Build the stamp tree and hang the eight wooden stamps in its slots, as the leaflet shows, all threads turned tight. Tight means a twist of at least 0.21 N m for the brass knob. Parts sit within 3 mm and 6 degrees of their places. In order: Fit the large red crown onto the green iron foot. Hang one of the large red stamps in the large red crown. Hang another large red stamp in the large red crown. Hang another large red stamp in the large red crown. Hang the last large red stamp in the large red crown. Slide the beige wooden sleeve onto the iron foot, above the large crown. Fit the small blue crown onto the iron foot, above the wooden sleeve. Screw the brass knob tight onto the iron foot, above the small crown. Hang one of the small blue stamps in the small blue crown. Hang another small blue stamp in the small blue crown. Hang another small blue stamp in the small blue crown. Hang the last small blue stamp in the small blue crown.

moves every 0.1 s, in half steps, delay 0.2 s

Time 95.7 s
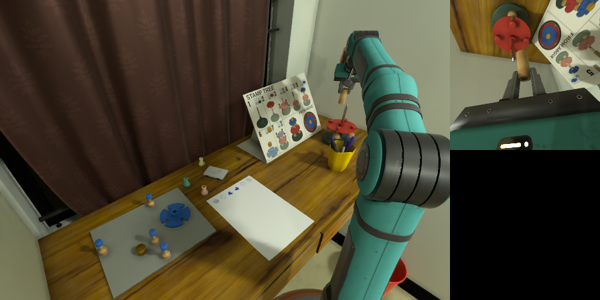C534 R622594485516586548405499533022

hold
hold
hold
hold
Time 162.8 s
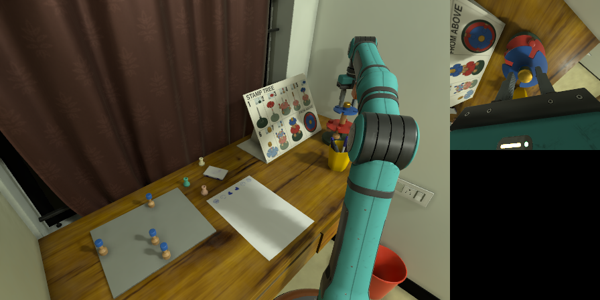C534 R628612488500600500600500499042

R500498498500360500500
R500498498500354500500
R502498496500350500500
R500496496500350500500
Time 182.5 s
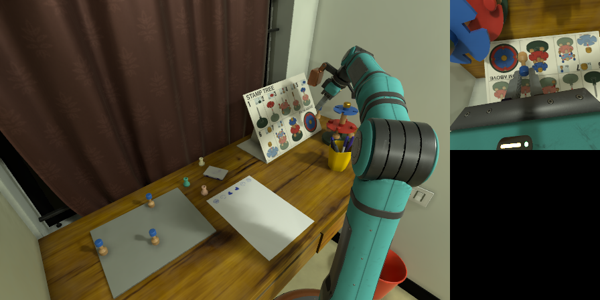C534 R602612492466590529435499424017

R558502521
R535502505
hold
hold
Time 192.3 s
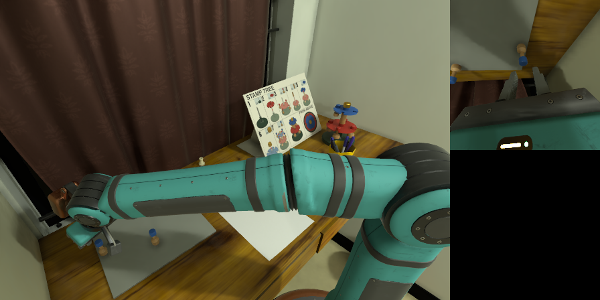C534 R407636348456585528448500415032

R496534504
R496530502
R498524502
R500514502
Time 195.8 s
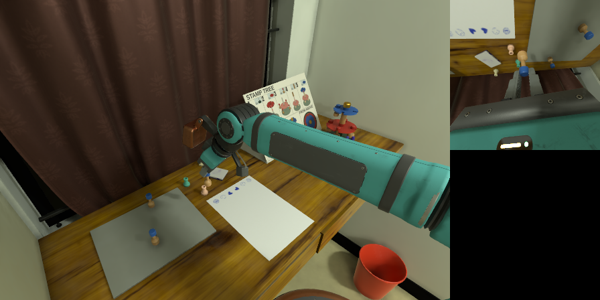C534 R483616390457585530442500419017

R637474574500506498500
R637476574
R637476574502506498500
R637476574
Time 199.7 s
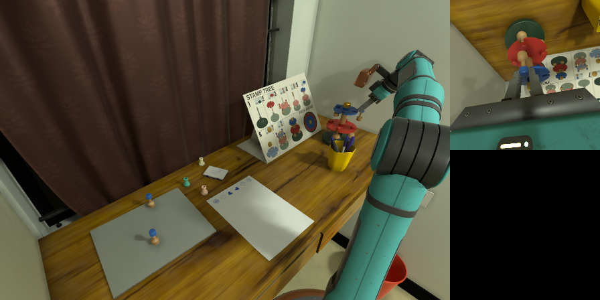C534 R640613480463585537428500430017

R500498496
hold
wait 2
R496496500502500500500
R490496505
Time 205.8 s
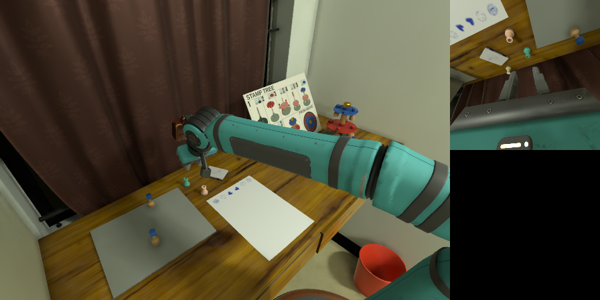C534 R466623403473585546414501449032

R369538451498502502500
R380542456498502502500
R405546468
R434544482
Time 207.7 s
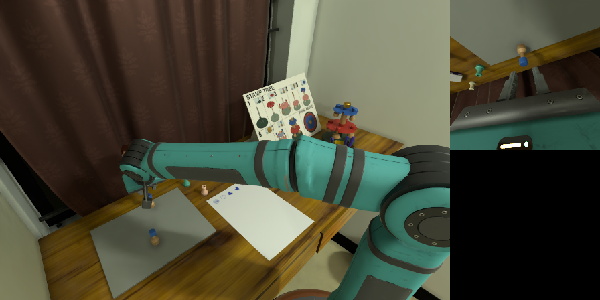C534 R430636392474585546413500451032

R498516502
R498526504
R499532506
R499530506
R498522504
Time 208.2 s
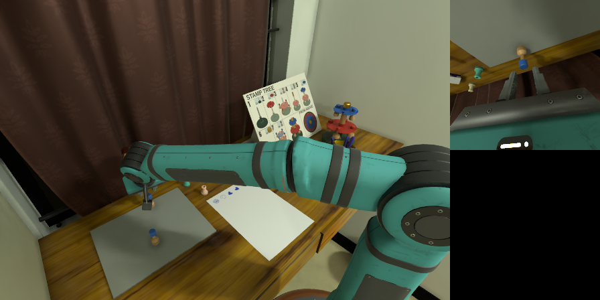C534 R430639392474585546413500451032

R500512502
hold
hold
hold
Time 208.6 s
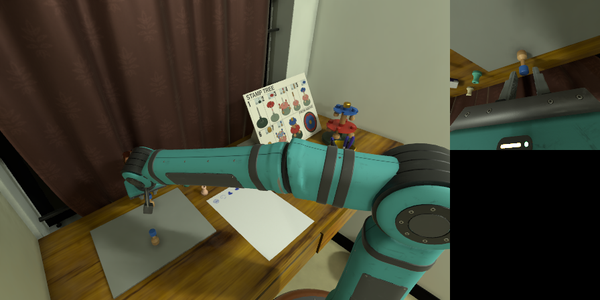C534 R430643393474585546413500451032

R502498500500500500468
hold
hold
hold
hold
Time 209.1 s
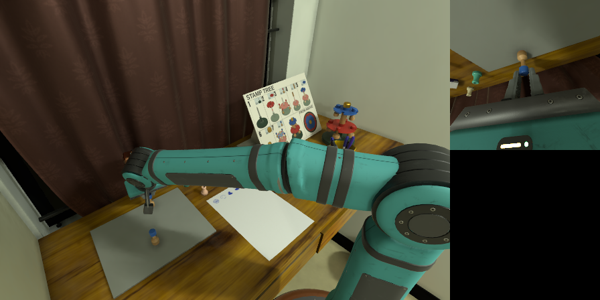C534 R430643393474585546413500451017

hold
R502486500
R506472501500502500500
R521458506500504500500
R539450515500508500500
R571450530500512500500
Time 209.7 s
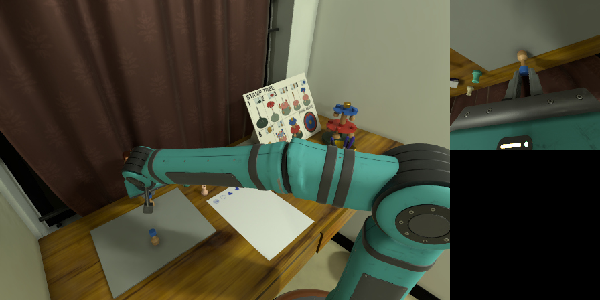C534 R430641393475585546412500452017

R600454541500518500500
R621462552500520500500
R633466557502524500500
R638472558502524500500
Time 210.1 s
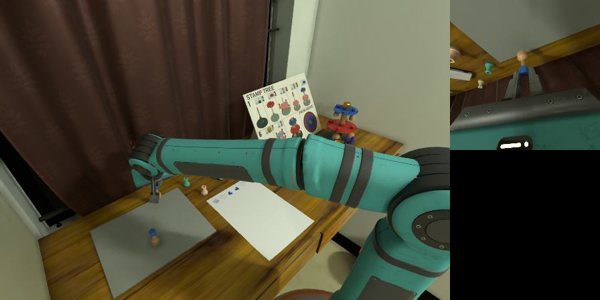C534 R438635397477585547410500457017

R640474560502526500500
R642476560500526498500
R642478560500526498500
R642478560500524498500
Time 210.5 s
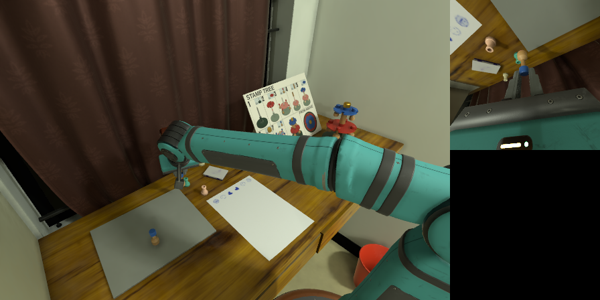C534 R459630406483585550405499468017

R642480560502524498500
R642478560502524500500
R642480560502526498500
R642480560502526498500
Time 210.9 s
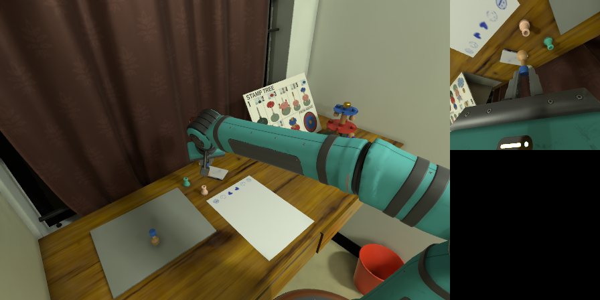C534 R484626416490585552402500482017

R642480560500526498500
R640480560500524500500
R642480560500524500500
R642480560502524498500
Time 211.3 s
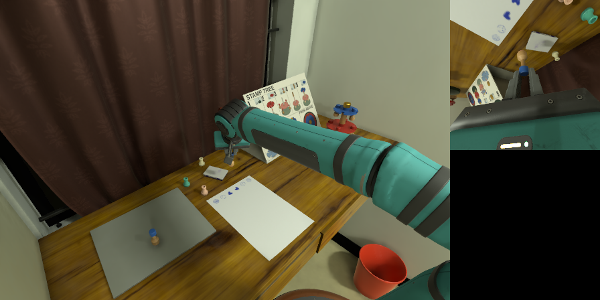C534 R503624425497585552400500494017

R642480560502526498500
R642480560502526498500
R642480560502526498500
R642480560500526498500
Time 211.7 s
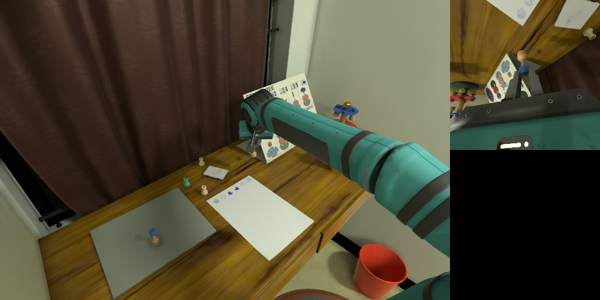C534 R525621434503585552400499507017

R642480562500526498500
R644482562500526498500
R644482562502524498500
R644482560502524498500
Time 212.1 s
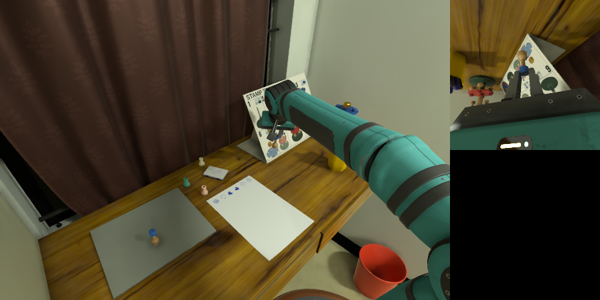C534 R549618445511585551403500522017

R642482560502524498500
R642482562500526498500
R642482562500526498500
R642482562500526498500
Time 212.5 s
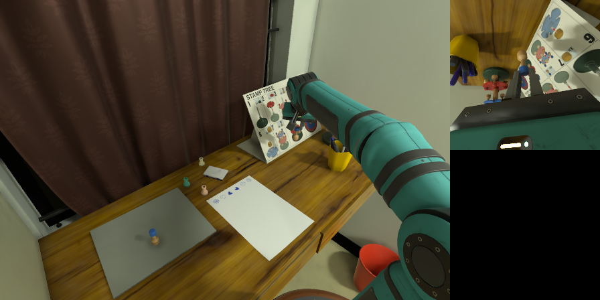C534 R572616454518585549406500535017

R642482562502526498500
R640484562502524498500
R638486562500524500500
R632490563500522500500
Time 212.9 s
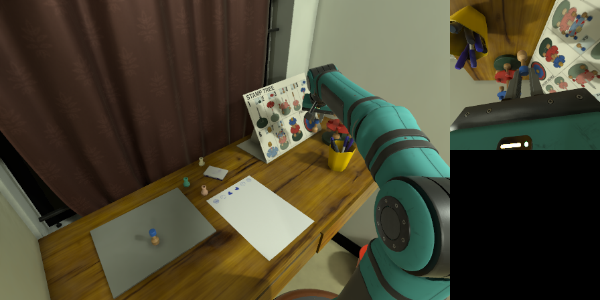C534 R594613464525585546412500547017

R620494560500520498500
R593498550502514498500
R564502539502510498500
R536500523
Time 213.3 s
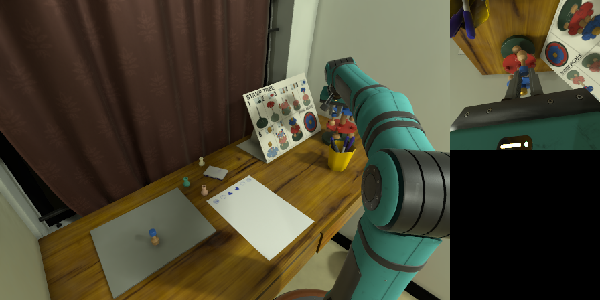C534 R612612472529585543417500556017

hold
hold
hold
hold
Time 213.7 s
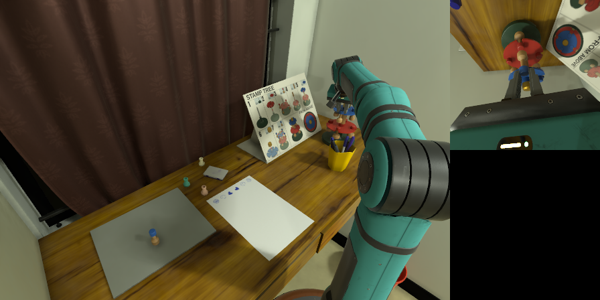C534 R620612477532585542420500560017

hold
hold
R500498496
R499498494
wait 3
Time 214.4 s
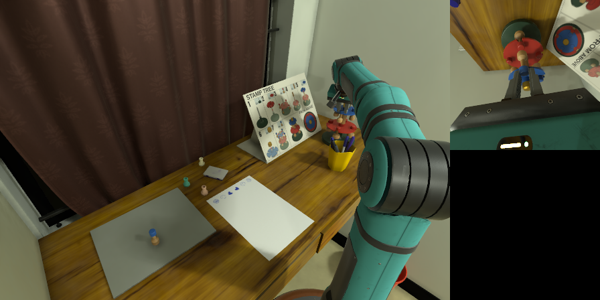C534 R620613477532585542420500560017

hold
R504498504
R509498509
R513498515
R516498519
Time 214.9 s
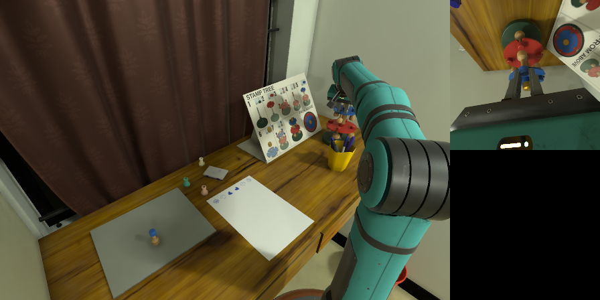C534 R620613478532585542420500560017

R518498519
R518498519
R515500515
R511504511
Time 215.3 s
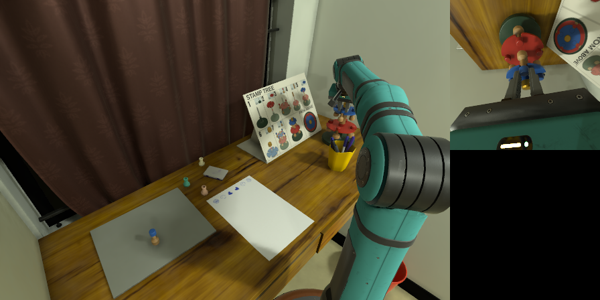C534 R622613481532585542420500560017

hold
hold
hold
hold
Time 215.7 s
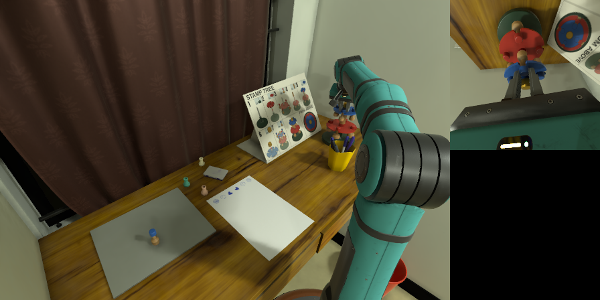C534 R624614483532585542420500560017

R500498498500500500515
hold
hold
hold
R499490494
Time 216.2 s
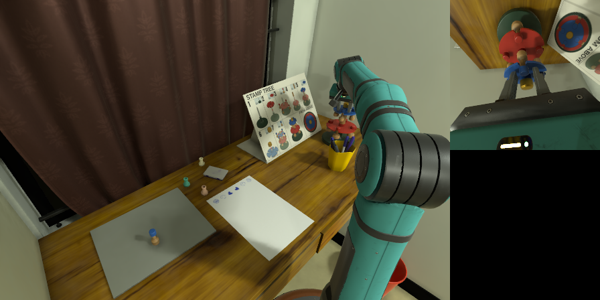C534 R624614483532585542420500560032

R497480490
R484468481502498500500
R467462469500494500500
R441464451500490502500
R416474433500486502500
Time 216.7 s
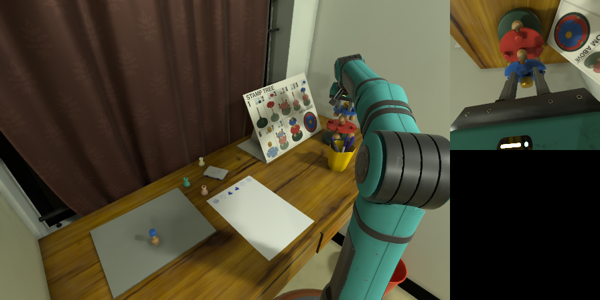C534 R623612482532585542420500560032

R397484419500482502500
R384494410498478502500
R378502408498478500500
R375506407498476500500
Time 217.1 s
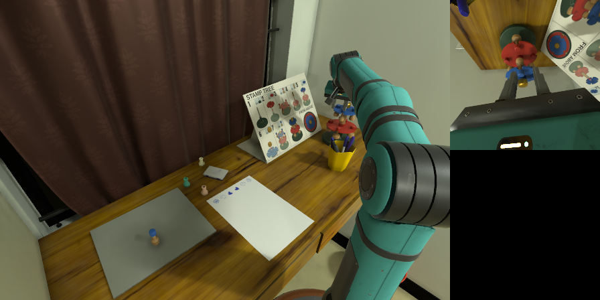C534 R612608474528585545416500554032

R375510407498478502500
R375510407498478502500
R377512406496478502500
R375512407496476502500
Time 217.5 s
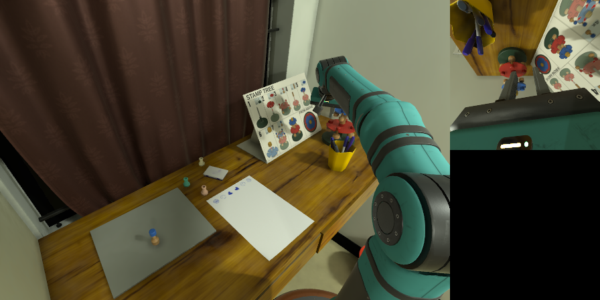C534 R592608460523585547410500543032

R375512407496476502500
R376512409498476502500
R376514409498478502500
R376514409498478502500
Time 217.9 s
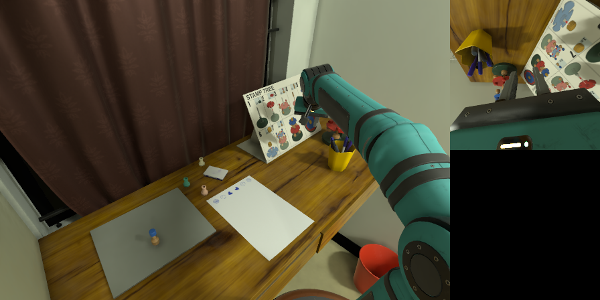C534 R570611444516586548405500531032

R376514409496478502500
R376516409496476502500
R376516409496476502500
R376516409498476502500
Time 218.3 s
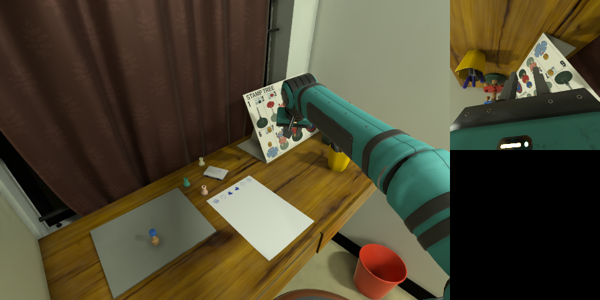C534 R551613430510587549402500519032

R376514409498476502500
R376514409498478502500
R376514409496478502500
R374516409496478502500
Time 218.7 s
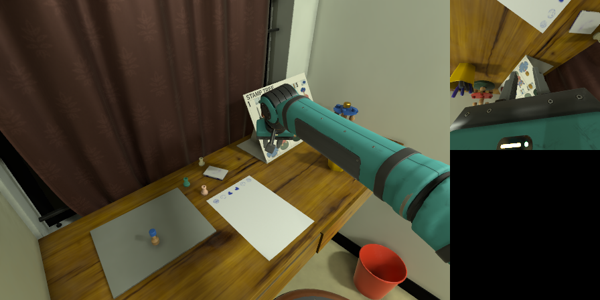C534 R533616418505587549400501508032

R374516411496476502500
R374516411496476502500
R374518409496476500500
R374518409496476500500
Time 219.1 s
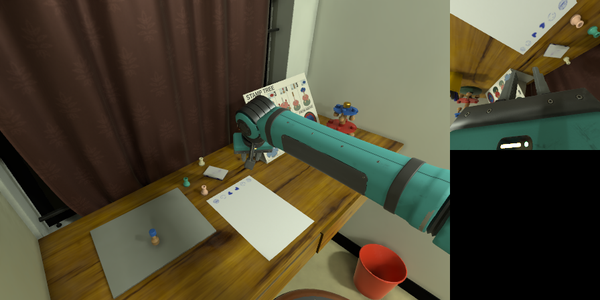C534 R511619402498588548400500495032

R374518409496476500500
R374518409496476502500
R374518409496478502500
R374518409496478500500
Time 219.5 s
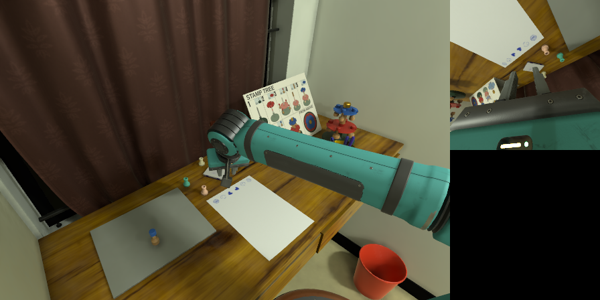C534 R491622388492588546402501482032

R374520409496478500500
R374520409498476500500
R374522411498476500500
R374526411498476500500
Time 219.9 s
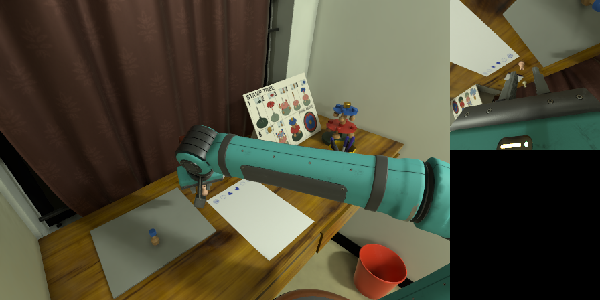C534 R472625375487589544404501470032

R378532416496478500500
R389540425496480500500
R413542443496484502500
R441540463498490502500
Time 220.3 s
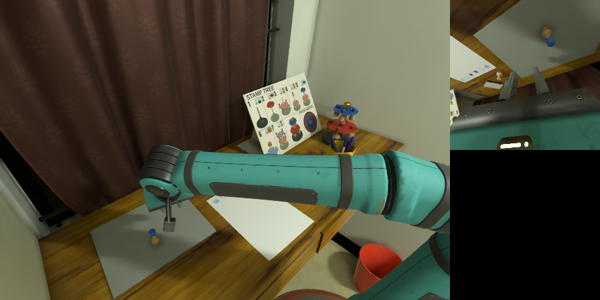C534 R452629361482589541409501459032

R466530481
R483518493
hold
R498502498
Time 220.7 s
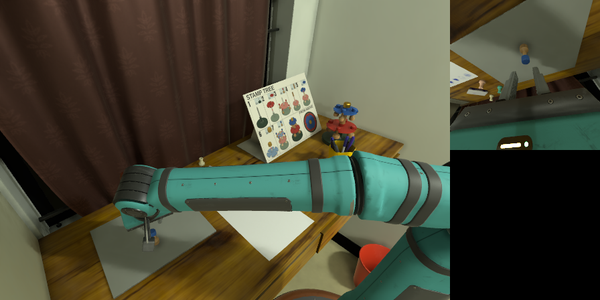C534 R443635356480590540411500454032

hold
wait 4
R504498502
hold
hold
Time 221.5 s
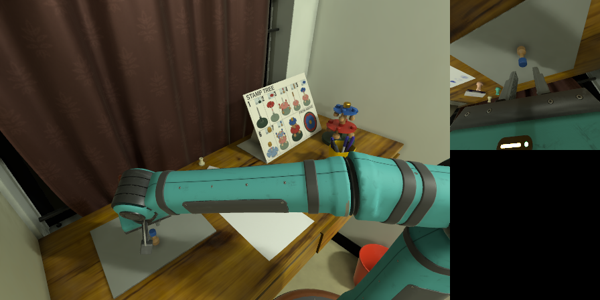C534 R442636355479590539411500454032

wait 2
R500506502
R500516502500498500500
R500528504
R500534504
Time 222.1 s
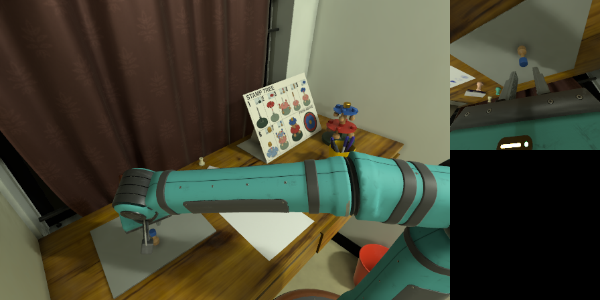C534 R442636356479590539411500454032

R500530504500500500500
R500522504
R500512502
hold
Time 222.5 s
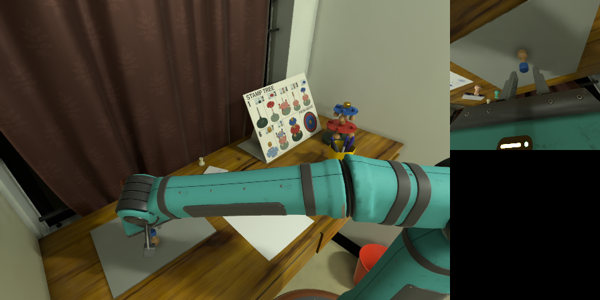C534 R442641356479590539412500453032

hold
hold
R502498500500500500468
hold
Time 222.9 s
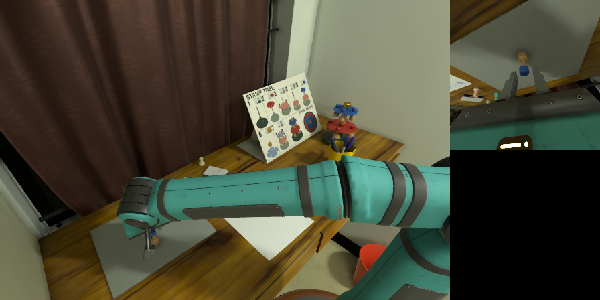C534 R442643357479590539412500453032

hold
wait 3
R502486500
R506474503
R515460515500502500500
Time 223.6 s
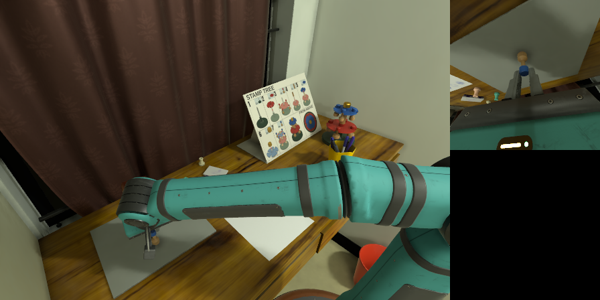C534 R442643357480590539412500453017

R531450531500506500500
R551446558500510500500
R571446578500514500500
R587452595502516500500
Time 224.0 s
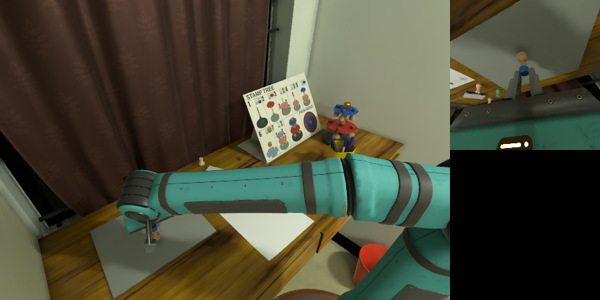C534 R443639359480590539411500454017

R595456604502518500500
R598462608502518500500
R600466610502518500500
R602468610502518500500
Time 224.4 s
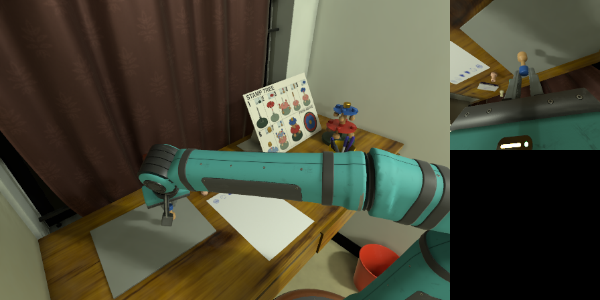C534 R455631372483590540408500461017

R602470610502518500500
R602472610502520500500
R602474608504520500500
R604476607504520500500
